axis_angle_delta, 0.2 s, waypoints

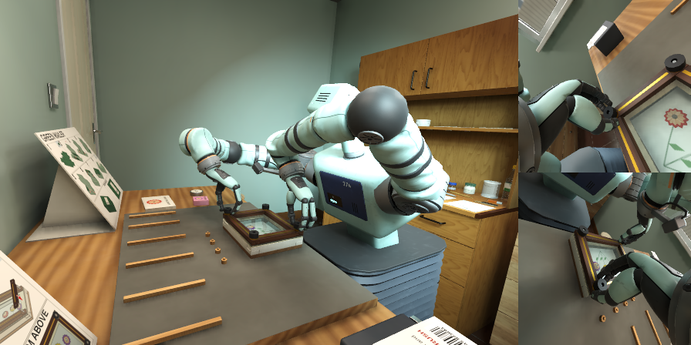R 531 -43 897, 0 1 -100, -64 77 0, 22, tips 12 22 104, 20 56 106, 6 58 106. L 403 114 898, 0 0 -100, 14 -99 0, 23, tips 14 -21 104, 21 -56 106, 5 -56 105. Base. Camera 749 594 1131, -43 -88 -19, -90 43 5

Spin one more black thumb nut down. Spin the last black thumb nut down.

right position: 0.0 0.1 -0.1; rotation: -0.01 -0.01 1.00 26.5; gripper: 3.5; thumb: 0.1 -0.6 0.0; index: -0.1 0.8 0.0; middle: 0.0 0.5 0.0
left position: 0.1 0.0 0.0; rotation: 0.00 0.00 1.00 26.0; gripper: 3.5; thumb: -0.1 0.5 0.0; index: 0.0 -0.7 0.0; middle: 0.0 -0.7 0.0
base: 0.0 0.0 0.0
